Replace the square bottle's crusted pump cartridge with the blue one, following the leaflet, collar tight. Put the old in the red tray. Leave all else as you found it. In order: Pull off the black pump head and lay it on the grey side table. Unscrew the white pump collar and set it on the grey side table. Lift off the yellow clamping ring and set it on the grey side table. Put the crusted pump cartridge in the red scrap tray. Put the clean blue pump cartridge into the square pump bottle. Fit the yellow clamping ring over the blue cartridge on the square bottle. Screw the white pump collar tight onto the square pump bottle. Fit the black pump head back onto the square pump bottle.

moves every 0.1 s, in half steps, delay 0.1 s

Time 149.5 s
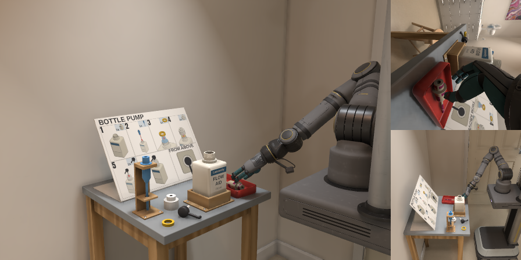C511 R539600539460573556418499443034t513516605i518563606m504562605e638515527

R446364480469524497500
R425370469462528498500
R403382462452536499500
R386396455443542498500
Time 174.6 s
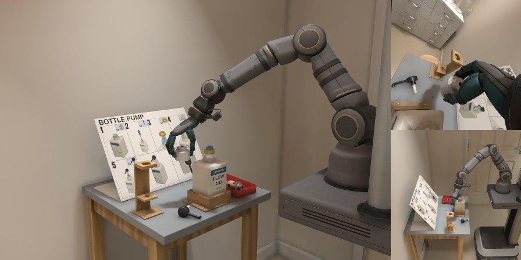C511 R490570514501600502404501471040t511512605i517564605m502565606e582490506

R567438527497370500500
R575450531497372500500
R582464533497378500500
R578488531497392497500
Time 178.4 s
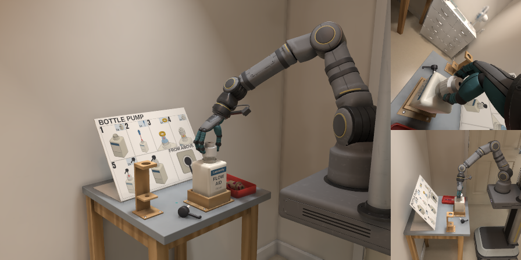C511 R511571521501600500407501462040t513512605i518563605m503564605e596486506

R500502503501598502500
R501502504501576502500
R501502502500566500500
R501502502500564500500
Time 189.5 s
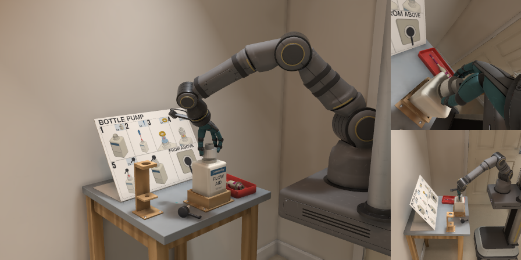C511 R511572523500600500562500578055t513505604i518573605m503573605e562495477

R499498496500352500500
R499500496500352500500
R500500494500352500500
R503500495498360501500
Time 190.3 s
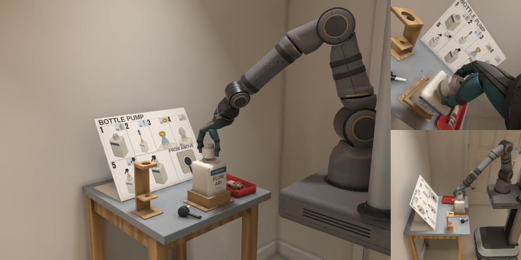C511 R511572521501600500429501570055t513505604i518573605m503573605e589480480

R501498502500438500500
R503498503501440502500
R503498503501440502500
R501500502500438503500e518506553
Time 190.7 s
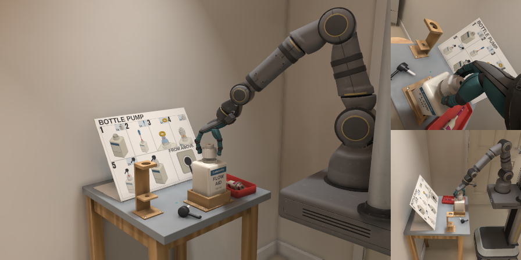C511 R511572521501600500409501542055t513505604i518573605m503573605e592479484

R500498503498438501500
R498498501498420501500
R500496500498396501500
R501498502498370501500
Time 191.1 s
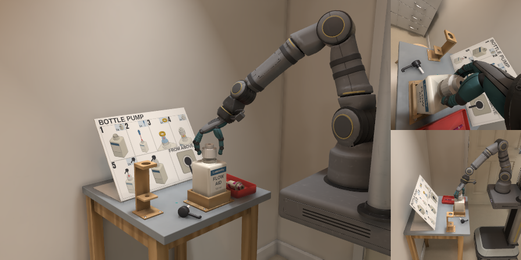C511 R511572521501600500400501506055t513505604i518573605m503573605e594480492

R503498503498358501500
R505498506498352501500
R507500505500352500500
R508502506500358500500
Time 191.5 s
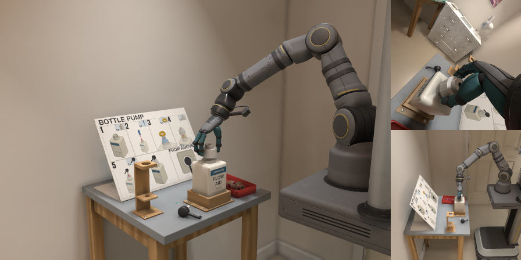C511 R511572521500600500425500434055t513505604i518573605m503573605e593488509

R506504508500370497500
R505504506500390497500
R504504505500414497500
R503504503502442499500t500506500i500494500m500494500
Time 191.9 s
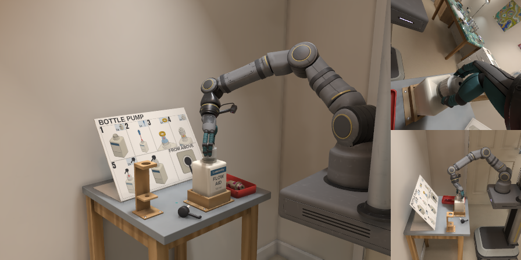C511 R512572522499600500485500401055t513505604i518573605m503573605e583501520

R501502502502466499500t500512500i500489500m500488500
Rt500508500i500492500m500492500
Rt500506500i500497500m500499500
Rt501514498i500493499m501497499
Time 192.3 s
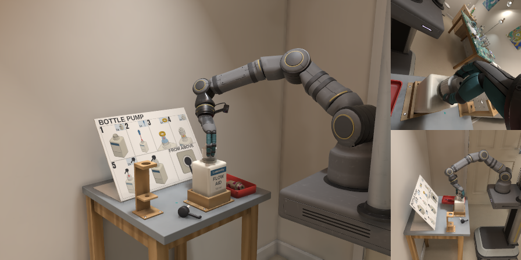C511 R512572522500600500506500400042t513512605i518566606m503566606e578505521

Rt501524495i500487497m501493498
Ri500486497
Rt501525494i499483497m500489498
Rt500518496i499489498m500492498
hold
R501500502500504500500t501522495i500486497m501491498
R501500502500518500500t502527493i500484496m501490497
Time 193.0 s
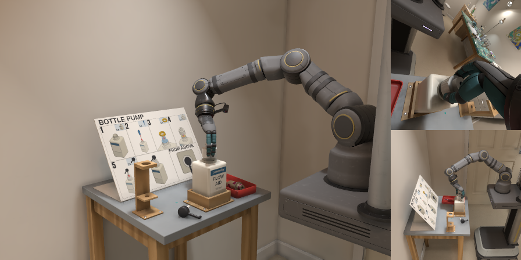C511 R512572522500600500506500400040t513513604i518565605m503566605e578505521

R500498500500536500500i499483497
R502498499500564500500m500489498
R499500498500588500500t502528493
R499500498500610500500t502529491i499482495m500489497
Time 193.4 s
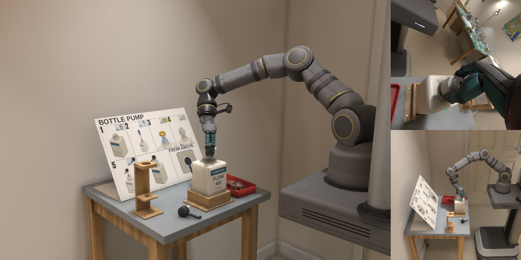C511 R512572522500600500490500401039t513513605i518564605m504566605e581503520

R499500498498626501500t502528492i499483496
R497500500498634501500m500490497
R497500500500638500500t503531490i499481495m500489497
R498500501500638500500t504535488i499479494m501487496
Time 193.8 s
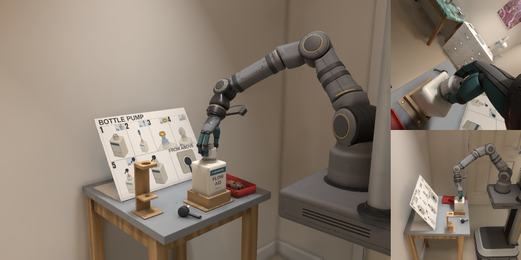C511 R511572521500600500431500427039t512513604i518564605m503565605e591491513

R497500503500634500500t504538486i499477493m501486496
R498500504501618502500
R500502506503598500500t504536487
R501502504502582499500t503535488i500478494m501487496
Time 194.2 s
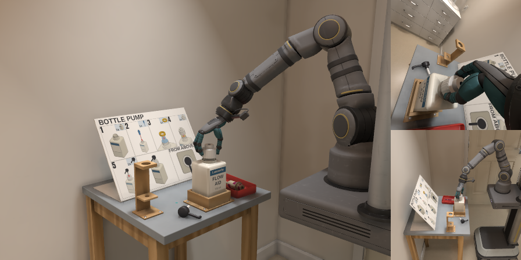C511 R511573521501600499400501493039t513514604i517564605m503566605e595482498

R501502504500574500500t502532490i500479495m501487497
R500502503500568500500t502530491i500480495m500488497
R500502503500564500500t502529491i499481495
R500500503502562499500m500488497
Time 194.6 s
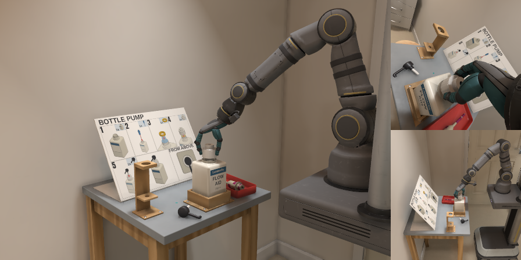C511 R511573521500600499407501537039t513514604i519565605m504566605e593480487

R500500503502564499500t502528492i498482496
R500500506502578499500i498481495
R501500507503596497500t502530491i499480495
R499500508503616497500t502531491i499479495m501487497
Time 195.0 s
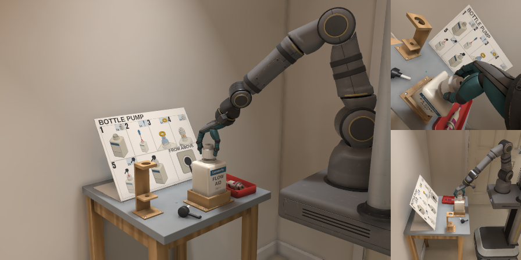C511 R510573521500600498426501568039t513514604i518565605m503566605e590480480

R501500510505628496500t502532490
R501502507504630499500
R502502506503622497500t502532490
R502502506503600497500
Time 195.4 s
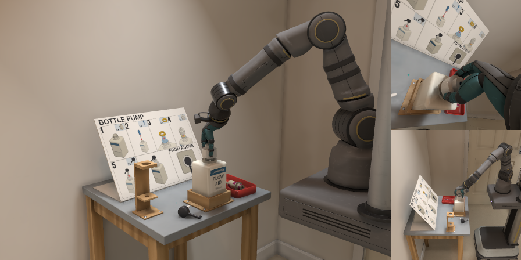C511 R510573522500600499484501599039t513514604i518564605m504566605e580483476

R504502505500574497500
R504502505502560499500t502531490i499481495m500488497
R504500505502558499500
R504500505500560497500
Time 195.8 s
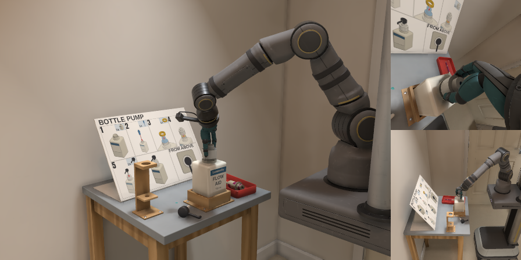C511 R510573522499600499533501595039t513514604i518564605m504566605e570488475

R504500505500560497500
R504500502500548497500
R504500502
Rt507531491i499483496
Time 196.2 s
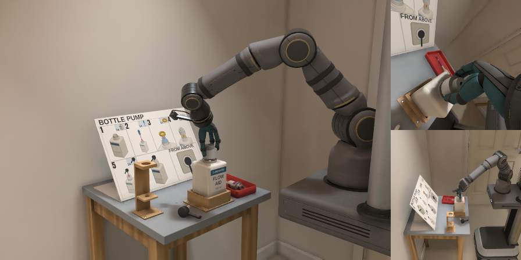C511 R510573522500600500561500579039t509513604i518563605m504566605e564493476

hold
Rt510532491
hold
Rt507523495i498488497m499491498
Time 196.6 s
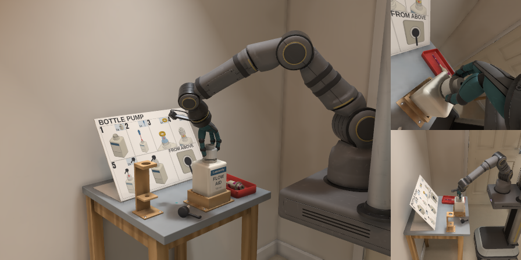C511 R510573522500600500565500576039t508513604i519563605m504566605e563494476

Rt502507500i499497500m500497500
R504498502t499500500i500501500m500501500
Rt499499500i500502500m500502500
R503494503t500499500i500502500m500502500
R501476502500500500500i500502500m500503500
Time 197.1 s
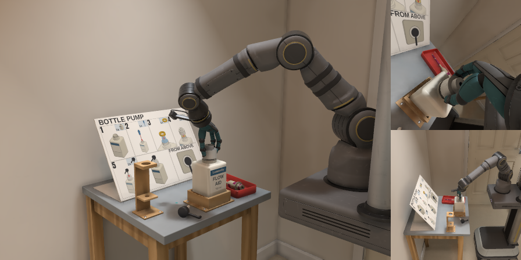C511 R510573522500600500565500576043t509510604i520565605m504567605e563494476

R501458502t501494499i500506500m500506500
R501442502t503490499i499511500m500510500
R501442502t503492500i499508500m499507500
R503458503t503497501m499502500
